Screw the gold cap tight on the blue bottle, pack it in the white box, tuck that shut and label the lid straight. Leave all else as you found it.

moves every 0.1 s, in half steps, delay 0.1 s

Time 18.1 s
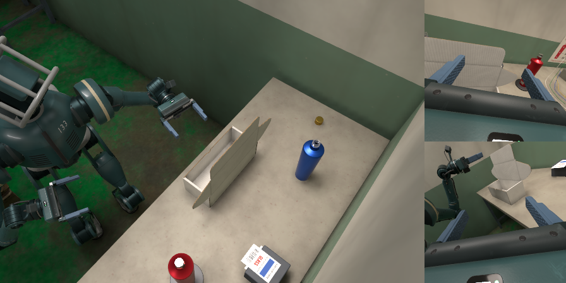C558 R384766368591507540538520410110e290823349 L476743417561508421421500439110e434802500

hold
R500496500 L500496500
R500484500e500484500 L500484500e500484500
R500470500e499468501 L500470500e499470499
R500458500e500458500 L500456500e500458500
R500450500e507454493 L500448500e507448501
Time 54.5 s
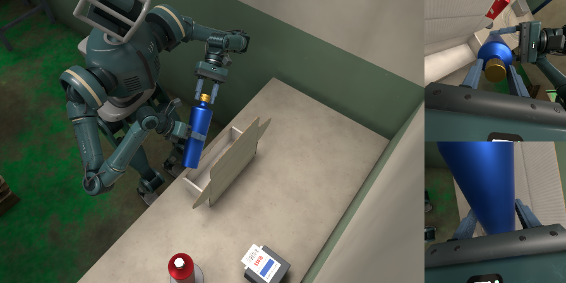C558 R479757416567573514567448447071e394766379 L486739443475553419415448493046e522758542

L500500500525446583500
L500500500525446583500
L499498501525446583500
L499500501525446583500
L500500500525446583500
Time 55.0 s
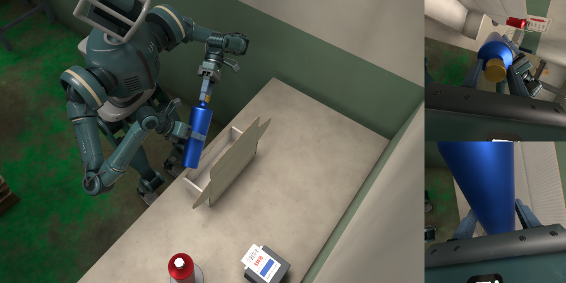C558 R480757416567573514567448447071e394766379 L485739443475553419489415448046e521760540

L500500500525446583500
L500500500527446585500
L499500501527446585500
L500500500522450578500
L500500500513470549500
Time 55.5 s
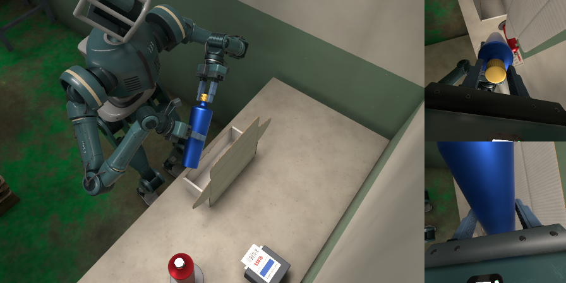C558 R480757416567573514567448447071e394766379 L486739443475553419573455448046e520763538

L500500500505490518500
hold
L499500501500500500474
hold
hold
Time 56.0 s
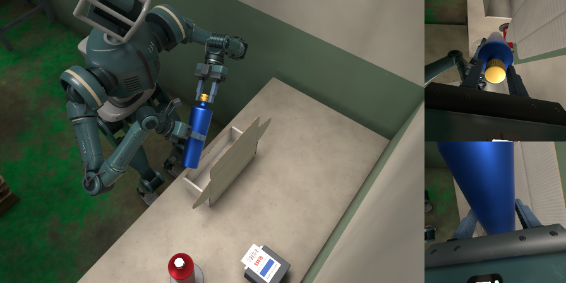C558 R479757416567573514567448447071e394766379 L486740443475552419583469454040e519764538

hold
hold
hold
L499498499489522464500
L499500499480544429500
L500500500475554417500
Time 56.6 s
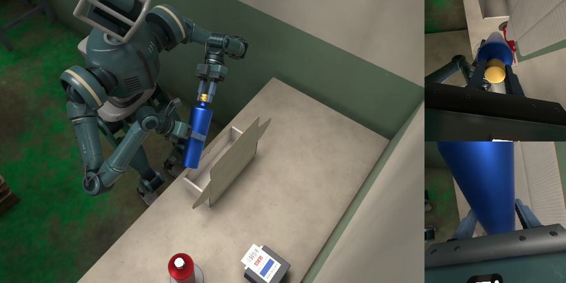C558 R479757416567573513567448447071e394766379 L485739443475553419570452447034e520763538

L500500500474554418500
L500498500472554417500
L497498500473554415500
L499498499472554417500
L499500499472554417500
